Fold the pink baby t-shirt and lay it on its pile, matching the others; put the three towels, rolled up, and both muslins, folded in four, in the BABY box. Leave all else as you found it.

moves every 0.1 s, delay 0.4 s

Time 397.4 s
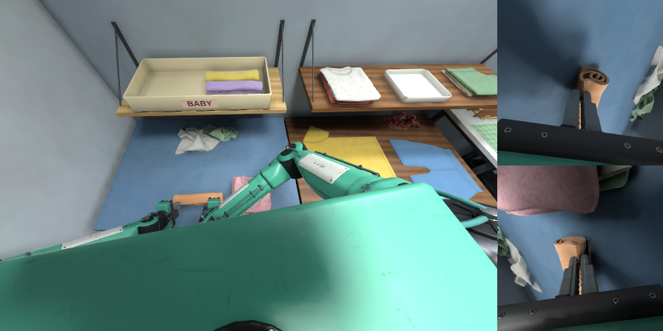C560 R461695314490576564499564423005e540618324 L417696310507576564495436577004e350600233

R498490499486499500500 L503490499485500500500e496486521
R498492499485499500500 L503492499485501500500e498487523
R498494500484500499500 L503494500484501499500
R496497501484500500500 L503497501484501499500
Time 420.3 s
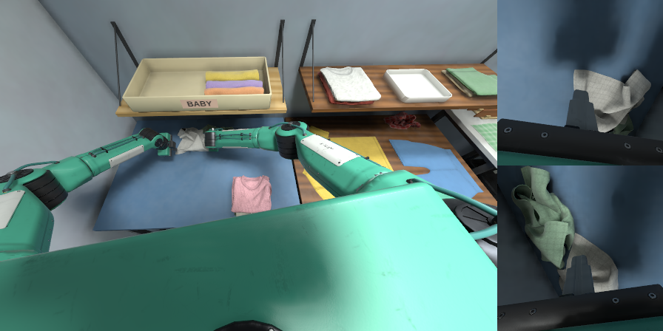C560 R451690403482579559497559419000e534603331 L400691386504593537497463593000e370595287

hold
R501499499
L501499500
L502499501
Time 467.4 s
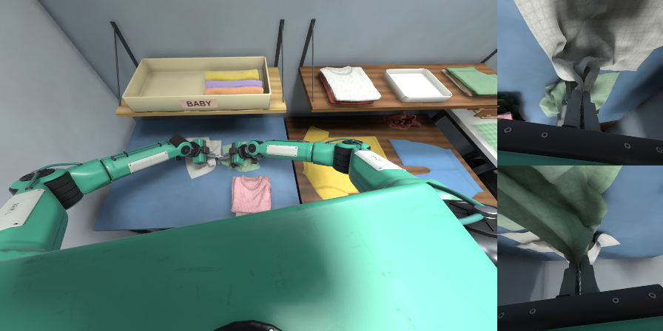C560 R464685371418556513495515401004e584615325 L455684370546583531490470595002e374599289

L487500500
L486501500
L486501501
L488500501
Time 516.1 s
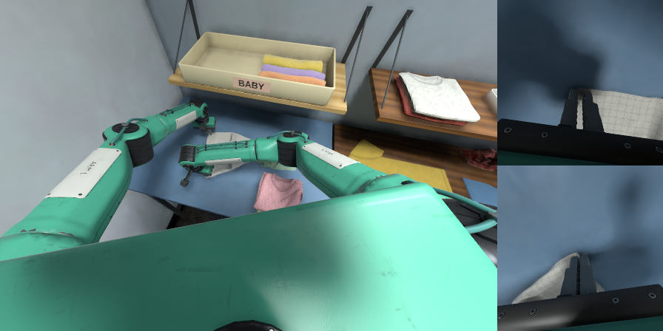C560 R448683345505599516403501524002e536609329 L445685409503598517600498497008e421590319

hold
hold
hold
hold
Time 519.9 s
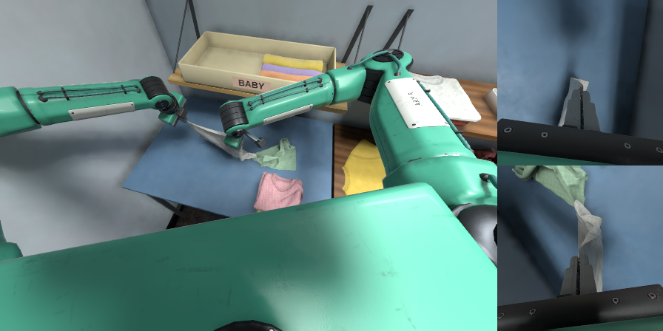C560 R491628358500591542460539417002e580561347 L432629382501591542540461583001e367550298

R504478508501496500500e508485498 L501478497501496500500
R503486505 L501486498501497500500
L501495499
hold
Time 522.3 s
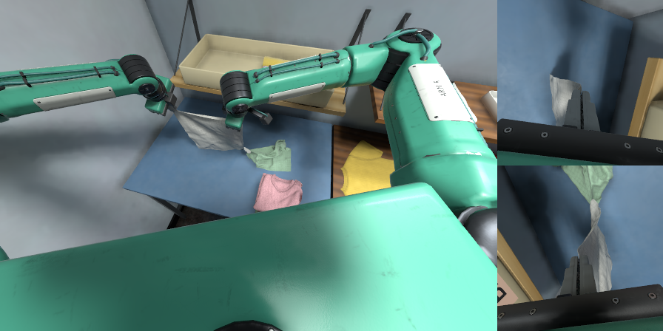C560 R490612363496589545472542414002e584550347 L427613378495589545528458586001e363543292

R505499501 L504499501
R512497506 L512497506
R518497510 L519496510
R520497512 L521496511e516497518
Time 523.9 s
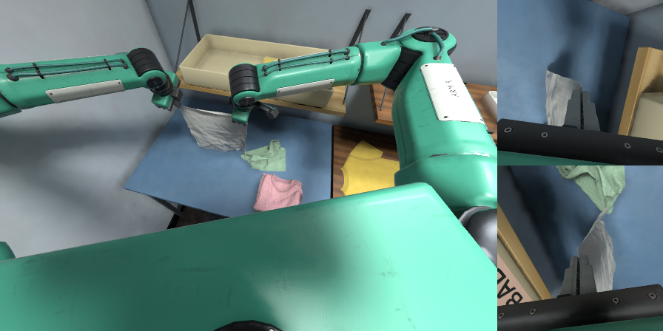C560 R495611368496589545472542414002e590550345 L432612383495589545528458586001e367542297

hold
hold
hold
hold
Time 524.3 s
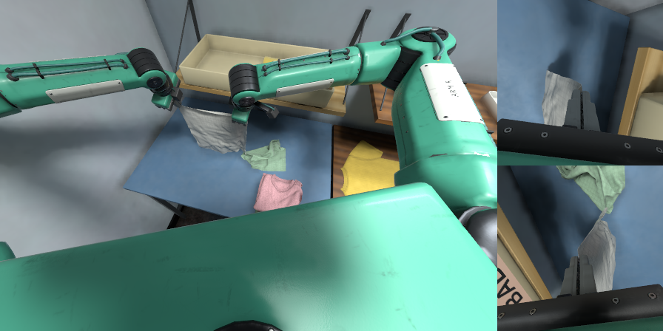C560 R495611368496589545472542414002e590550345 L432612383495589545528458586001e367542297

R501499499
hold
hold
hold
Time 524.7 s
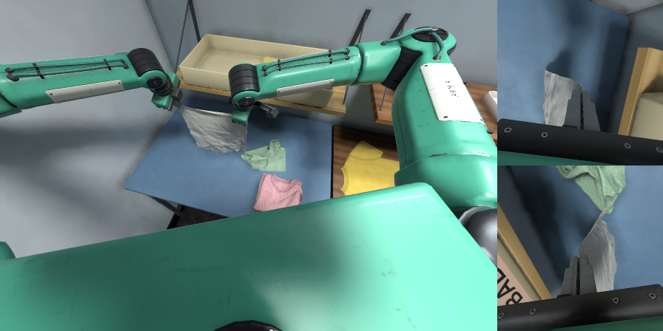C560 R495611368496589545472542414002e590550345 L432612383495589545528458586001e367542297

hold
R496506498 L496506498
R492513497 L492513497
R492516494 L491516494
R493515490 L493515489
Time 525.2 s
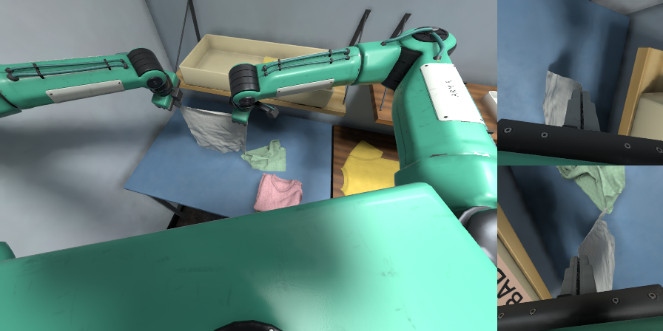C560 R495611368496589545472542414002e590550345 L432612383495589545528458586001e367542297

R494514485499499500500 L495514485499500500500
R495514482 L496514483498500500500
R496515482499500501500 L496515483
R497515484498500501500 L496516484499500501500
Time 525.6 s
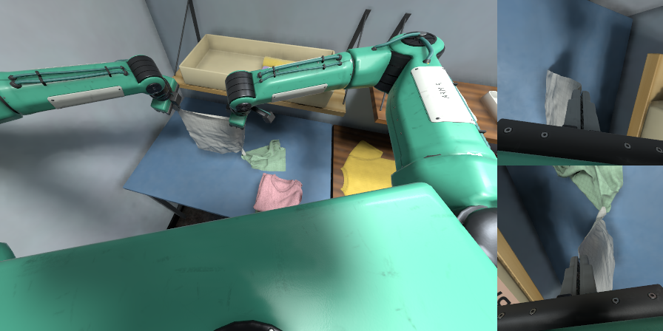C560 R493615367496589545471542414002e587552346 L430617382495589545528458586001e366545295

R497516485 L496516485498499501500
R497516485498500500500e493509501 L497515485497499501500
R497516484498500501500e495507501 L497515485
R497515484497499501500e495510500 L496515485498500500500e497504497
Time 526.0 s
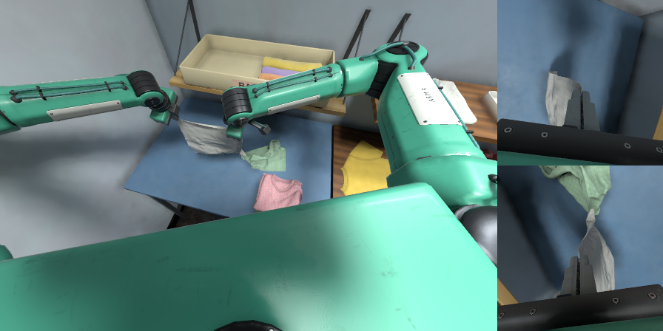C560 R490622360495590544472541413002e584557347 L427623376495590543528460587001e362548292

R497515484497499501500 L496516484497500500500
R497516484497500501500 L497516484497500501500
R497517484497500501500 L497517484497500501500
R496516485497500501500 L496516484497499501500
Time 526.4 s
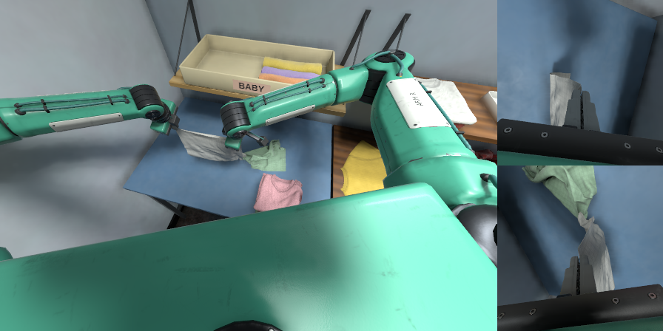C560 R488630354494591541471537412002e581561347 L425631369494591540528463588001e361551290

R496516484497499501500 L496516484496499501500
R497516483496499501500 L496516484496500502500
R497517483495500501500 L496517484496500502500
R497517483495500501500 L497517484495499501500
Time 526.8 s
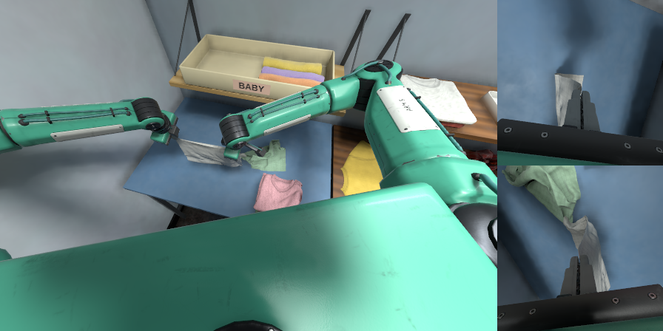C560 R486637347493593536471533410002e579567347 L424638363493593536529467590001e359553288

R496517483495499501500e496510499 L497517483495499501500
R496515484495499502500 L496516484495500502500
R498509490 L498509490497500501500
hold
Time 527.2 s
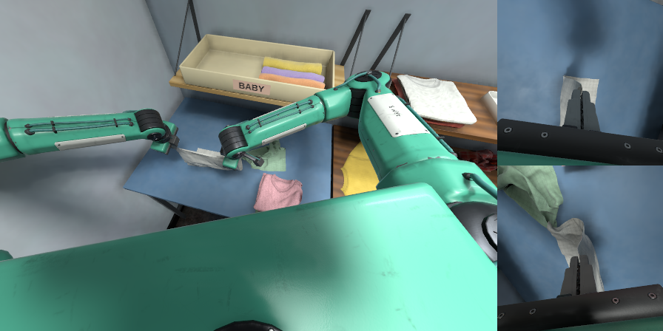C560 R484645341491595531471527408002e577573346 L421646356491595531529473592001e358557287

hold
hold
R501499499
hold
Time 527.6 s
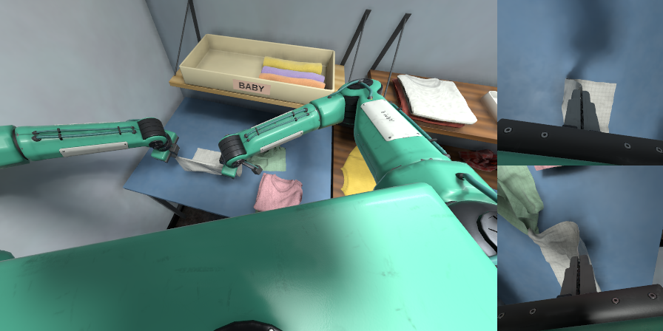C560 R483651335489596525472521406002e576577346 L420652350489596525529479594001e358559287

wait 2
R501500501 L501500500
R503505508498500500500 L503505508498500501500e509499512
R506511515496500501500 L505510516496499501500
R508514519495500502500 L507513520496499501500
R508514520496500502500 L507514519496500502500
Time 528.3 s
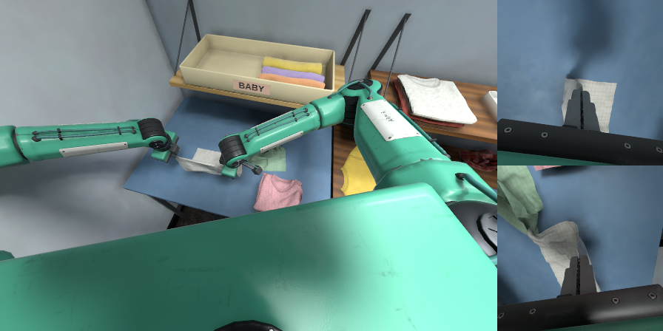C560 R483651335489596525472521406002e576577346 L420652350489596525528479594001e358559287

R506514519496499501500 L506514517495499502500
R506514519495498501500 L506514516495499501500
R507515518494498502500 L506514516494499501500
R507516518494499502500 L506515516494498502500
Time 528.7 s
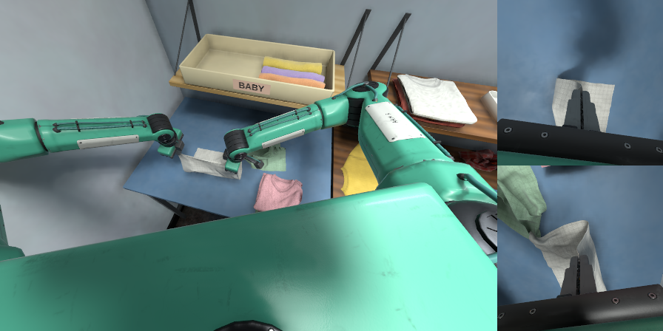C560 R485656342488597519472515405002e580578344 L422657357488597519528485595001e363560293

R507516518494499502500 L507515516495498502500
R507515517494498502500 L506515515495498502500
R506515516494498502500 L505514514494498502500
R505514516494498502500e498505499 L505514514494498502500
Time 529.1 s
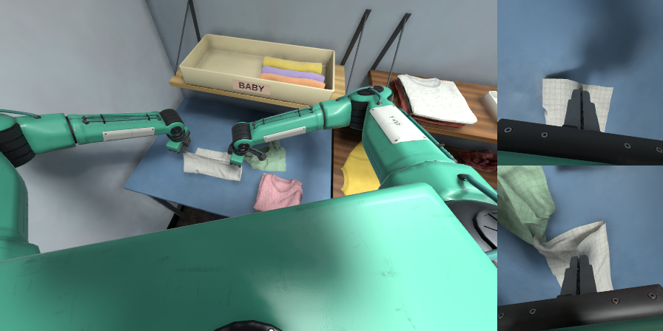C560 R488663350485598511474507404002e584580343 L424664365485598510527494596001e372564301

R505514516495499502500 L505514513495499501500
R506514515495499501500 L505514514495499501500
R505514514494499501500 L505514513494499502500
R505512513494499501500 L505512512495499502500
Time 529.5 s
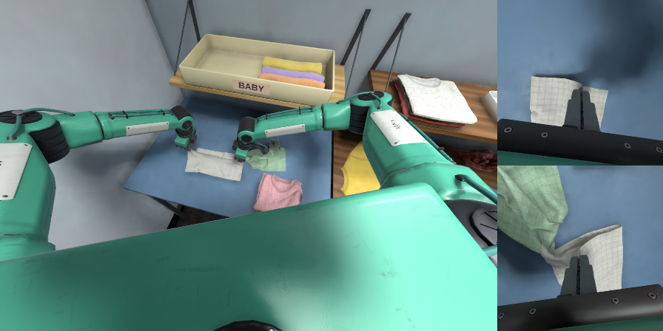C560 R490670358482598501476497403002e586583341 L427671372482598501524503597001e382570308

R504507508497499501500 L503507507497499501500
hold
R500499498
hold
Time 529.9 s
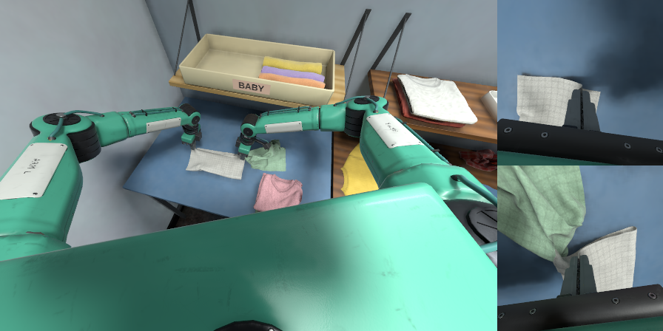C560 R492677365481598492478488403002e584586341 L429678378480598492522513597001e394577313

hold
hold
R500500500 L500500499
L499500499
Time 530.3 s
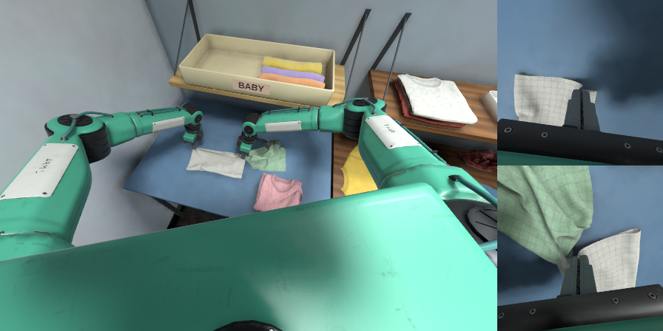C560 R493678367480598491479486403002e584588340 L429679380480597490521514597001e398579315

L499499499
hold
hold
R502502502499500500500 L502503502498500500500
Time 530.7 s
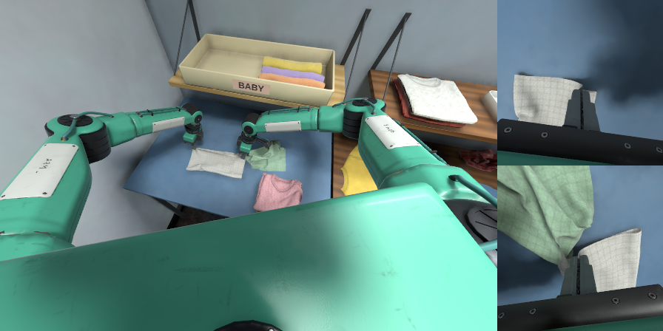C560 R493678367480598490479486403002e584588340 L429679380480597490522514597001e398579315

R504505505497500500500 L504507504496499499500
R505506506497499499500 L505508505495499498500
R505505506497499499500 L505508505496499499500
R505505506497499500500 L505508504496499499500
R505505505 L504507503496499499500
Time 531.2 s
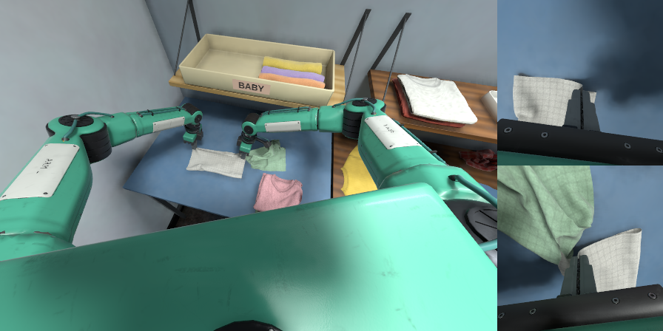C560 R493678368480597490479486403002e583588340 L429680380480597489522515596001e400580315

R503503503499500500500 L503504501
L501500500
L499499499500500500500
hold
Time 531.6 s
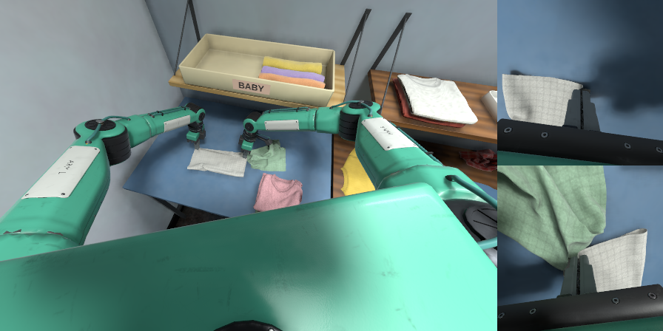C560 R495681370481597485480481404002e582590340 L431684383483597482520522595001e409586317

hold
hold
hold
L500498498
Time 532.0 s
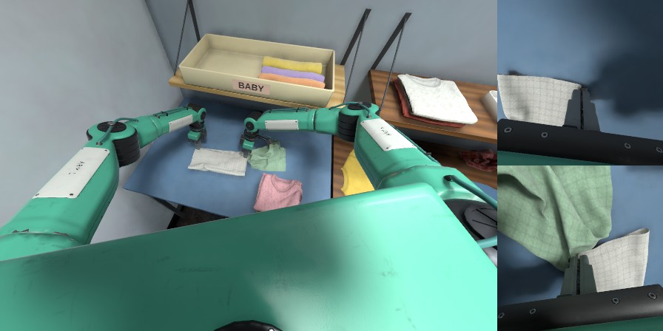C560 R496682371481597484480480404002e581591339 L432685384483596480520524595001e413588317

hold
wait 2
R500499500500500500516 L500498498500500500517
R500498500 L500498499
R500498500 L500497500
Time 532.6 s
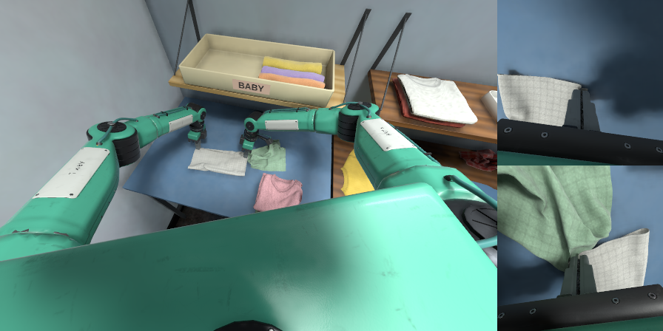C560 R496682371481597484480480404002e581591340 L432685384483596480520524595001e413587317

R501497500
R501495501502500499500 L500495500502500499500
R501492501504500498500 L499492501504500499500e493492501
R501489501506500498500 L498488502506501499500
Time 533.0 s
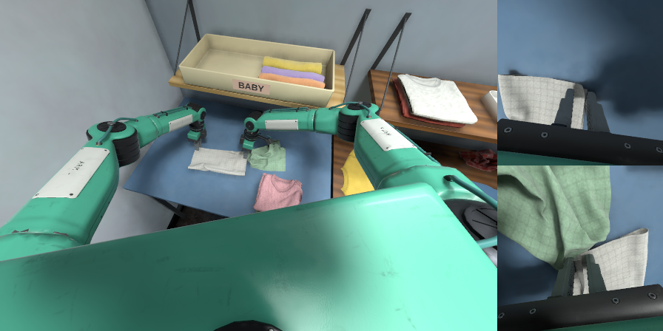C560 R496682372481597484480480404018e581591340 L432685384483596479520524595018e413587317

R501487501508501498500e503486504 L498486501508501498500
R501485499510501498500 L498485500509500497500
R499484496510500497500 L497484499510500497500
R498483493510501497500 L497482497511501496500
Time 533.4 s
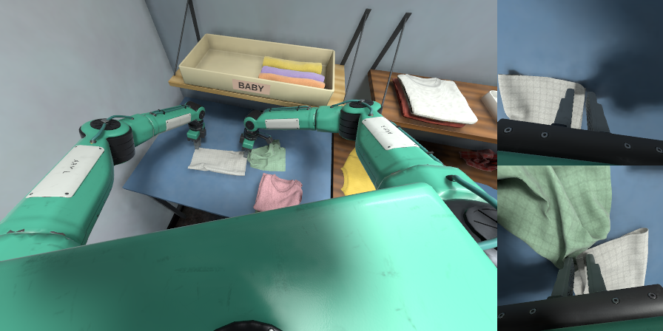C560 R497680372483598487479484403018e582589340 L432683385484597483520520596018e410585317

R497482493511501497500 L497481495511501496500
R498488495507500498500 L498488496507500498500
L500496498
hold
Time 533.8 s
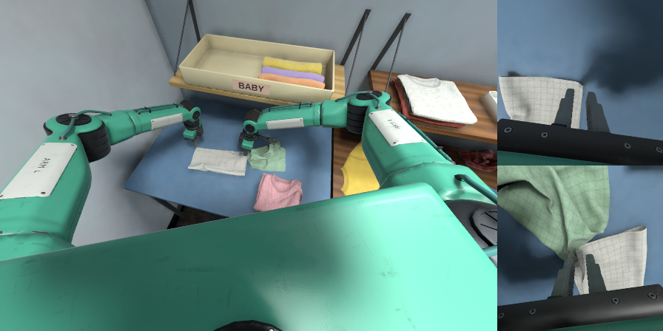C560 R496674372486599502478499402018e584583342 L431677385488599498522505597018e398579315

R500500499500500500500
R500499498
hold
hold
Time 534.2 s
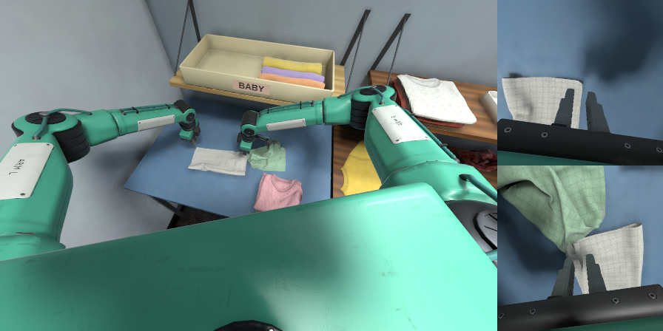C560 R496670371488599510478507403018e585580343 L430673384491599506522496597018e389574312

hold
R491498496501506500512 L500498499500507500512
R481497492502512500500 L499497498500514499500
R477497489502514500500 L498497497499516499500
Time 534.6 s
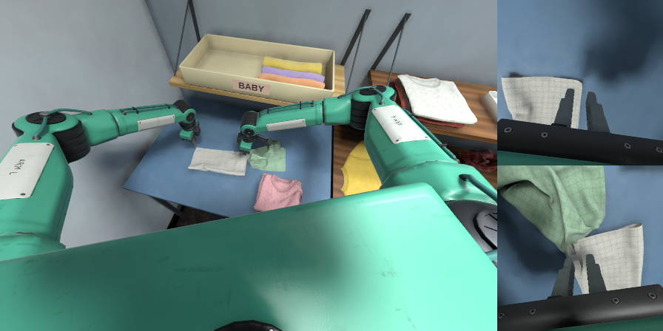C560 R496670370488599510478507403018e585580343 L430673384491599506522496597018e389574312

R477496490502514500500 L499497497499516500500e499498499
R477496492502514501500 L499497498500515500500
R478497492501515501500e477505502 L499497499500515500500
R477497492501515501500e476504502 L500497498499516500500
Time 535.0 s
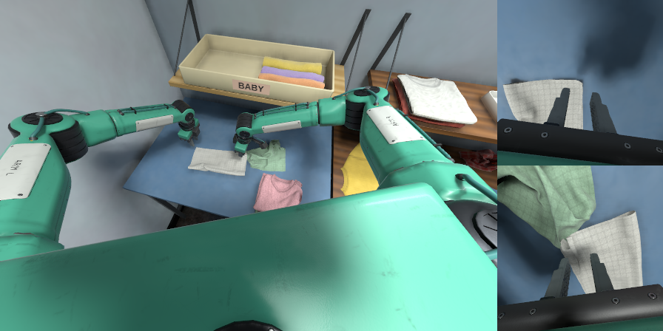C560 R490670368489599513466509406030e582581343 L430672384492599507535496594030e388574311

R477496493502514501500 L500497498499516500500
R476496492502514502500 L500497498500515499500
R477497493502514502500 L501497498500515499500
R477497494502515501500 L501497498500516500500e501498501
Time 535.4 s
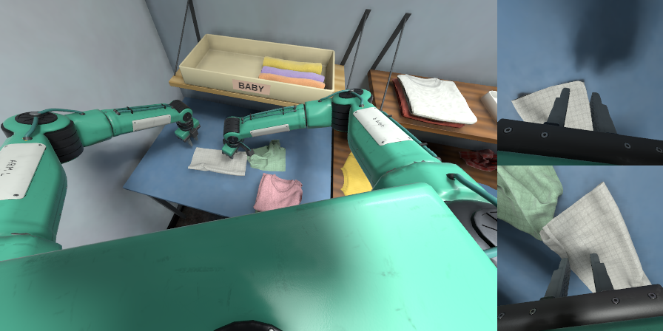C560 R480668365492598517446510416030e573583344 L430672383494600507556497583030e387573310

R477496494502515501500 L500497498500515500500
R477497495502515502500 L500496499499515500500
R477498495501515502500 L500497498499515500500
R477497496501515502500e474504496 L501497498500515500500
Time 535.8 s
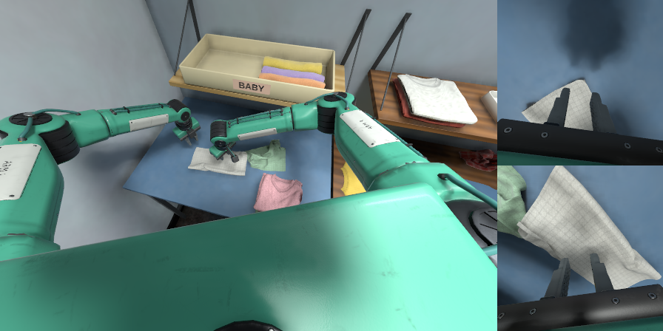C560 R470667362494598521429511430030e563586344 L430671383497600508574497567030e385573309

R476496496502515503500 L501497498500515500500
R476496496502515502500 L501497499500515500500
R476497496502516502500 L501497498499516500500
R476498497502516502500 L501497498499516500500
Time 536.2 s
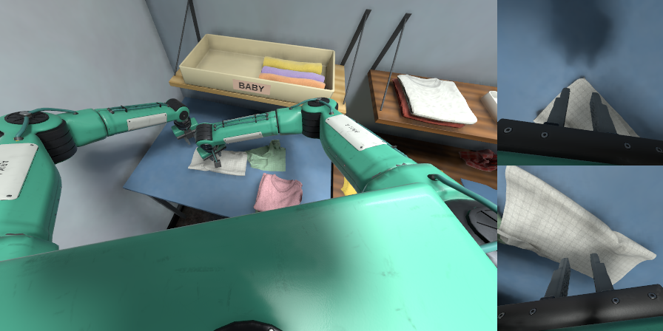C560 R459667360497597524415510449030e552589342 L429670383499600507588497548030e384572309

R476498498502515502500 L501497499500515500500e503498503
R476497498502515502500 L502497498500515500500
R475496498502516502500e468500488 L503496498500515500500
R475497498502516502500e467499487 L502496499501515500500
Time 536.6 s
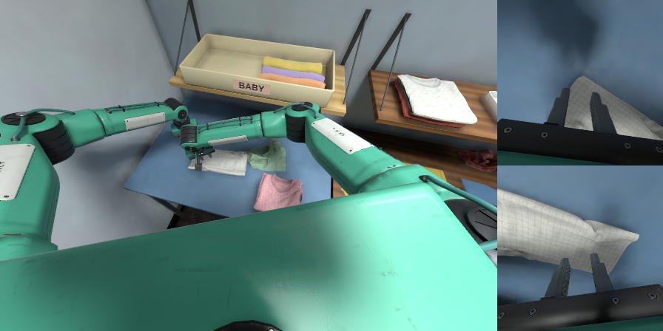C560 R448665359500596527405508471030e541591340 L430669382501600507597497526030e384572308

R475497499502516502500 L502496499501515500500
R475497500502517502500 L502496499500515500500
R477497500502516502500 L502496499500513500500
R487498499502509502500 L501498498500508500500
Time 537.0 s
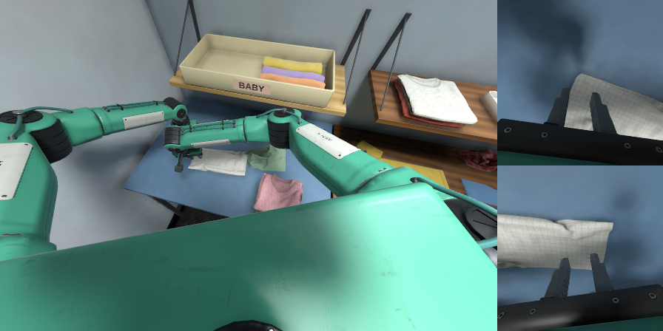C560 R437665359504596528400506495030e527592335 L430668382503600506600497503030e383571308

R496498499
hold
L502499500
hold
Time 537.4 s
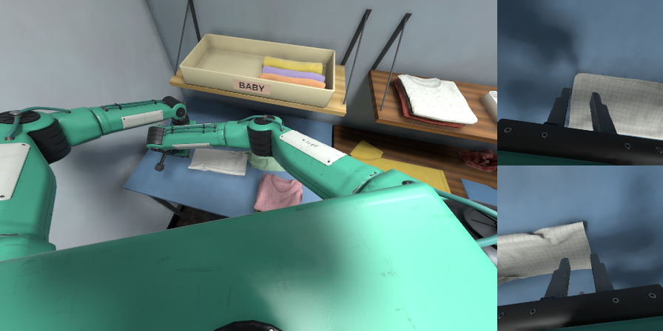C560 R427664359509595529402503518030e513592328 L431667382504600506598497482030e383570308

hold
hold
R502498499
hold
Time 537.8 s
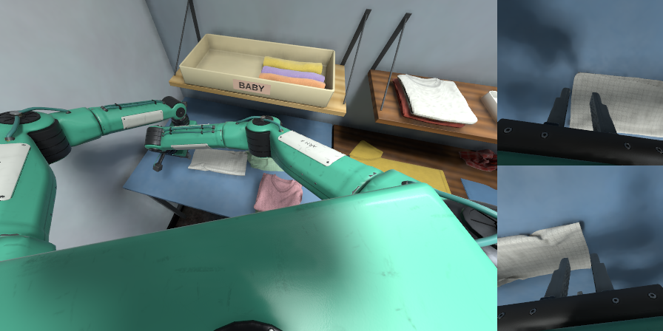C560 R426664359508595530402502519030e512592327 L431667382504600506598497481030e383571308

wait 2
R501501499 L502501499
R501508499e497508498 L502507499e503510502
R501516499e497516498 L501516499e503519501
R501522499e497521497 L501522499e503524501
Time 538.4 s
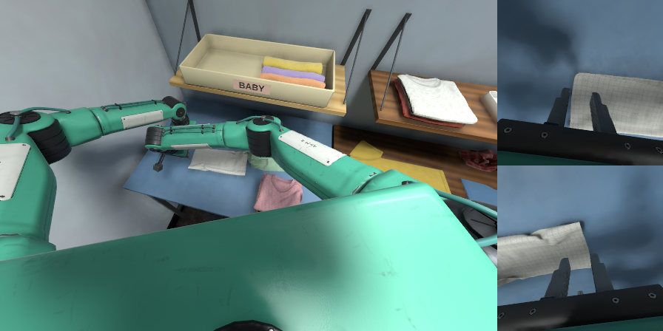C560 R427664359508595530402502519030e512592328 L431667382504600506598497481030e383571308

R501521499e497521497 L501522500e504523502
R502518499e498519499 L501518499e503521501
R502516499e498518499 L501516499e502520501
R502513499e498516500 L501512499e501517501
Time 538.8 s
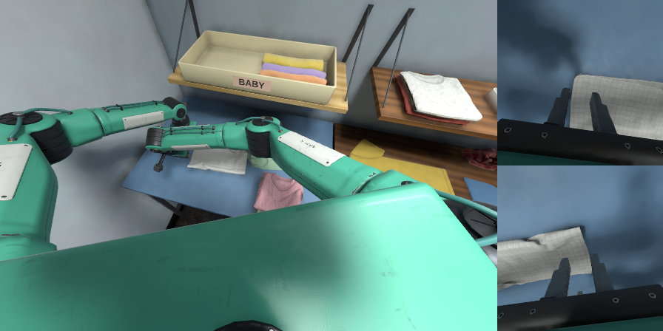C560 R426665359508595530402502519030e512592327 L431668382504600506598497481030e383570308

R501506499e498511501 L501506499e501512501
L501500499
hold
hold
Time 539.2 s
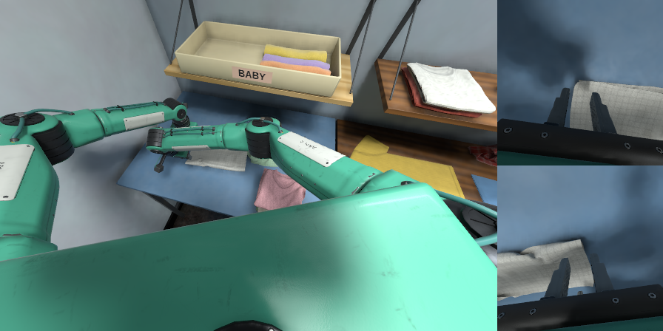C560 R427666359508595530402502519030e512592327 L431669382504600506598497481030e383571308

hold
R501504499 L501503500499500501504
R502508499 L502507500498500501500
R502510499 L502508499497500501500
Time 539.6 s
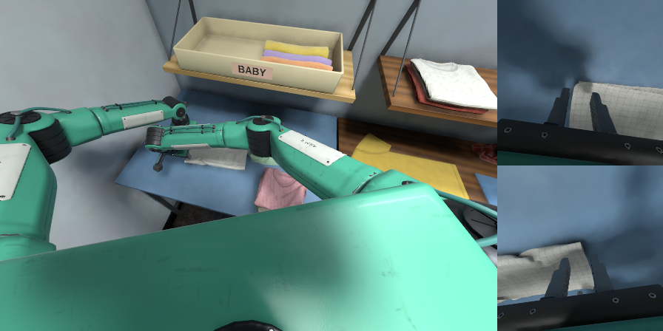C560 R427664359508595530402502519030e512592328 L431667382505600506598497481030e383571308

R502510500 L502508499497500501500
R502509499 L501508499498500501500
R502508499 L501507499498500501500
R502504499 L502504499
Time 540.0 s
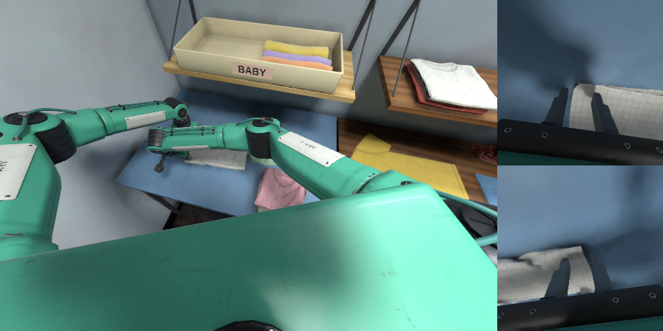C560 R427667359508595530402502519030e512593327 L431669382504600504598497481034e384572309

R502502499
hold
hold
R501502499500500500493 L500502499499500500493
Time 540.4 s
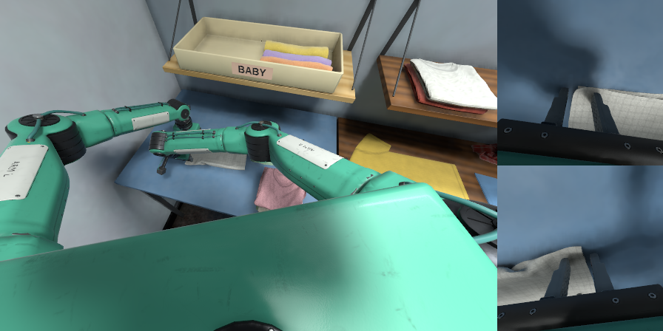C560 R427670359508595530402502519030e511595326 L431673383502600500598498481034e387575310

hold
R501502500500500500493
L500502499500500501493
R501502499500501500494
L500502499500500501493
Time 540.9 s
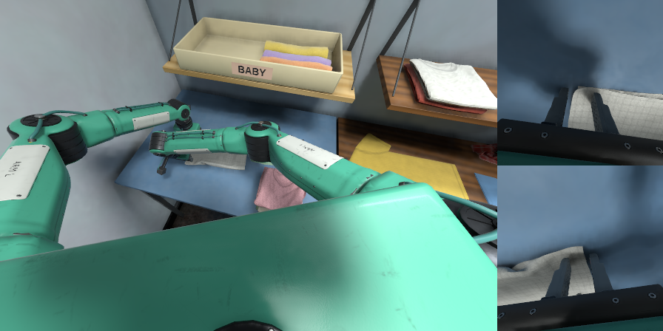C560 R427670359508595530402503519023e511595326 L431673383503600500598497481033e388575311

R501502499500500501496
L500502499500500500495
R501503499499500500497
L499502499500500500497
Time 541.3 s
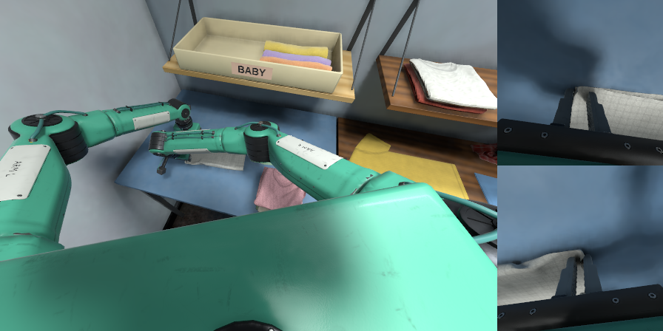C560 R427670360509595530402503519011e511595326 L431673383503600499598497481020e388575311

hold
L500502499500500501497
hold
R501503499500500500504
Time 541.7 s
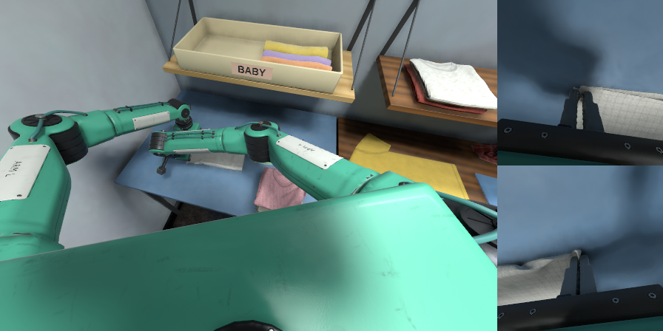C560 R427670360509595530402503519002e511595326 L431672383503600499598497481008e388575311

L500502499500500500504
hold
hold
hold
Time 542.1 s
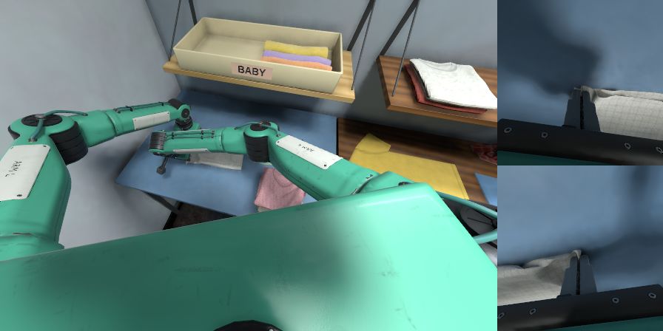C560 R427670360509595530402503519002e510595326 L431672383502600499598498481002e388575311

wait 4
R504495498 L503495499
R507488498 L506488499
R509483498 L509483499
R510483497 L510481498
R510484497e510493510 L510483497e503490502
R510487497e510493509 L509487498
